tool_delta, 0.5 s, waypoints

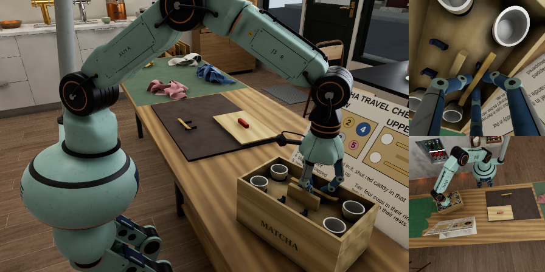R 253 462 596, 1 100 2, 77 -2 64, 24, tips 0 -18 146, 18 9 146, -19 9 146. Base. Camera 583, -1 47 88, 100 2 0

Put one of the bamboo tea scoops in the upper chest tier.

R500500481500501500508t500492502i501503501m499504501
